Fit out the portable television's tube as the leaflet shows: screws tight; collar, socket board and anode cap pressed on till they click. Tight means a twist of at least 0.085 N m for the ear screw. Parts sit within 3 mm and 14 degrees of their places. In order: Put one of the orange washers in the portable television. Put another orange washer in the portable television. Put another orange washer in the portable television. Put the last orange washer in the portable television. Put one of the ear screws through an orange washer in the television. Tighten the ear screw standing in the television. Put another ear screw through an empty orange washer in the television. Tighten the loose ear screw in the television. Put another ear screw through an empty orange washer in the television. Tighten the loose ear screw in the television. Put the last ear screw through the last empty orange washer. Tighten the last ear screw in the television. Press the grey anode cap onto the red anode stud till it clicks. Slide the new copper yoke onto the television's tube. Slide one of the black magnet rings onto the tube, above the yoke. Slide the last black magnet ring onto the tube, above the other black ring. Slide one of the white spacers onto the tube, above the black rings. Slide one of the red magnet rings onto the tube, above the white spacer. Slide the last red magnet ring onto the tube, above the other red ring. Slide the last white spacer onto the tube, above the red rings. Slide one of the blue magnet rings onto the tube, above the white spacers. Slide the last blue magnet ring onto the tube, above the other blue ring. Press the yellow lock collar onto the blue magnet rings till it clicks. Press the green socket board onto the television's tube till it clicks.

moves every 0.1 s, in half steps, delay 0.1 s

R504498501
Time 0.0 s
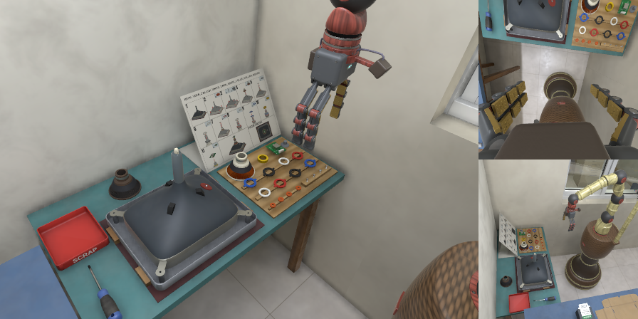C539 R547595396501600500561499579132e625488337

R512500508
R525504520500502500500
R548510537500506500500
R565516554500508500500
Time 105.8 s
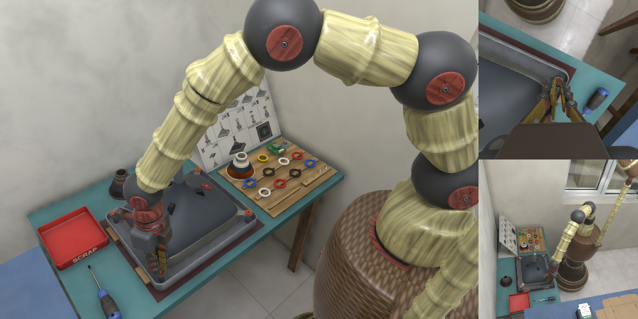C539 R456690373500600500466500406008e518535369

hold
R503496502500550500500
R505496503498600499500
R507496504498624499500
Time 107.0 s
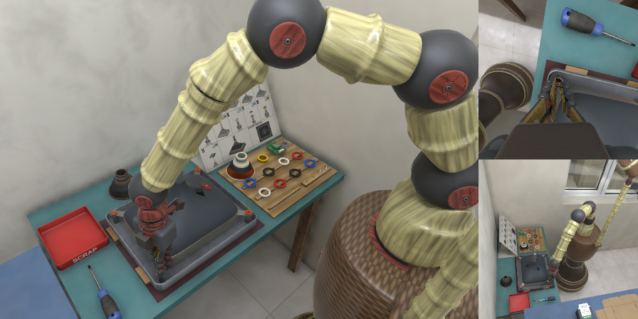C539 R458691374499600500428499570008e519534369

R506496492498624499500
R506496492497624501500
R503496492497624501500
R501496491497624501500
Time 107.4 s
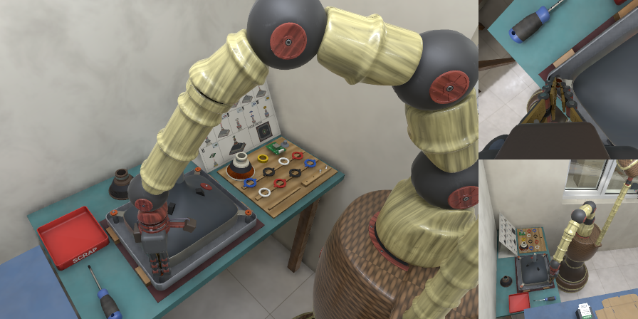C539 R459691372500600501519499598008e519534368

R500496493497626501500
R498496492497626501500
R497496493497624501500
R496496495497624501500
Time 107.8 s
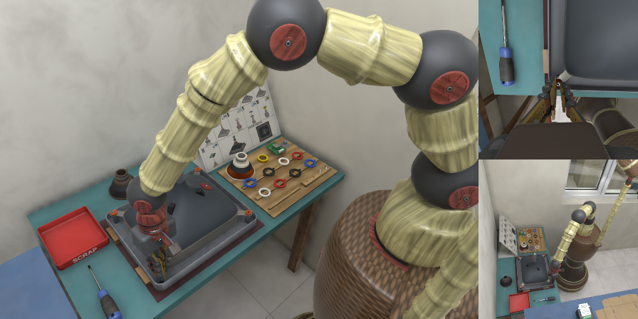C539 R458691372500600501583499556008e519535368

R495496497499624502500
R497496498499624502500
R496496499499624502500
R496496502497626501500
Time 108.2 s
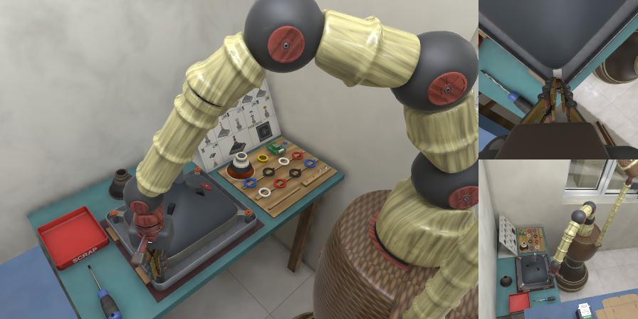C539 R457691371500600501592500462008e518535368

R496496502499626502500
R498496503499626502500
R499496504499616502510
R501496503499576502507
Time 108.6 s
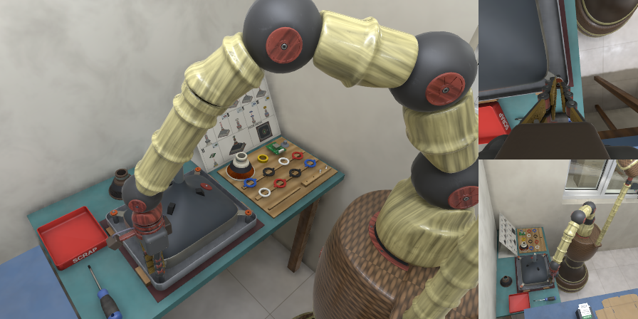C539 R456691372500600500539500408008e518536368

hold
hold
R501496498500500500500
hold
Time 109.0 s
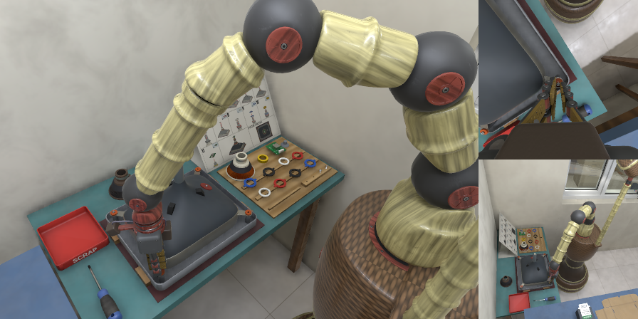C539 R456691372500600500517500401015e518536368

R502496501500492500500
R504494501500450500500
R505494496500406500500
R506494494500380500500
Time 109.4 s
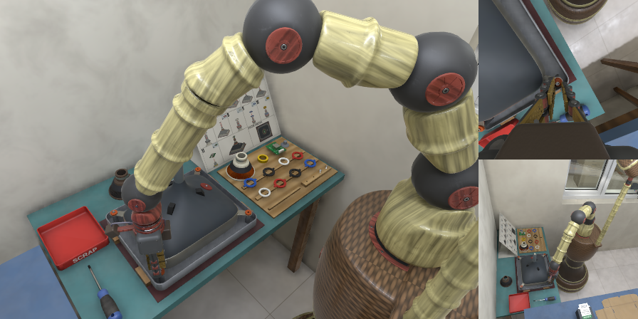C539 R456690372500600500538500408015e518535368

R507496493500376500500
R508496496500374500500
R508496498500374500500
R509496501500376500500
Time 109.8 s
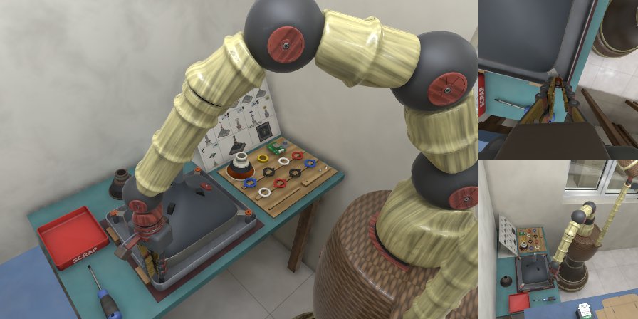C539 R457690371500600500596500471015e518535368

R509496501500376500500
R509496501502376501500
R508496503502374501500
R508496506500374500500
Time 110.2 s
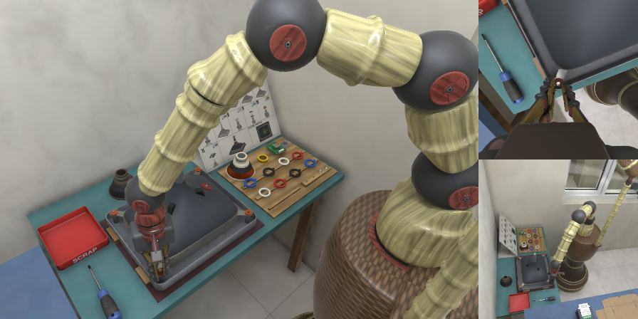C539 R458690371500600501576500564015e519534368

R507498507500376500500
R506498506500376500500
R506496506500376500500
R503496507502376501500
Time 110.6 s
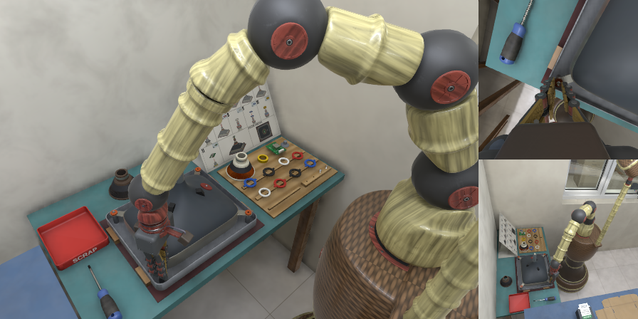C539 R459690372500600500510500600015e519534369

R502496508502374501500
R500496507502374501500
R497496505500376500500
R498496503502376501500
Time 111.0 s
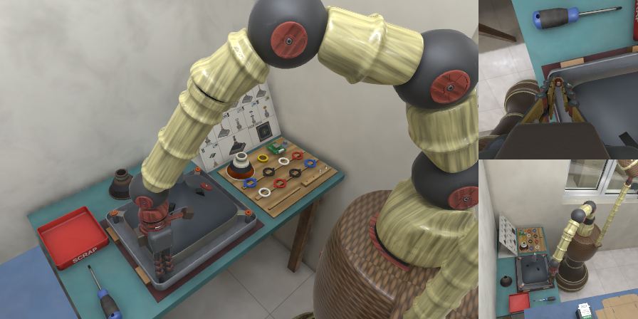C539 R458690374500600500429500570015e519534369

R496498502502374501500
R496496502502374501500
R494496501502376501500
R494496498502376501500
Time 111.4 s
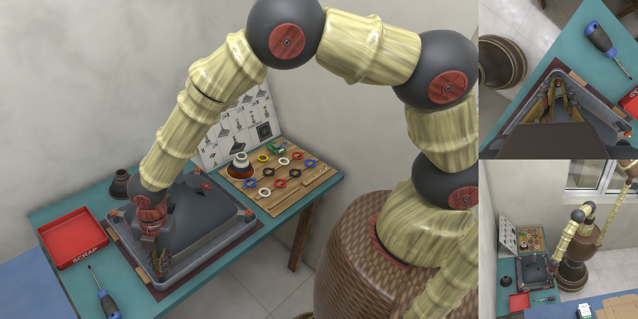C539 R457690374500600500401500489015e519535370

R495496497502376501500
R496496495500376500500
R498496496500384500485
R501498496500424500500
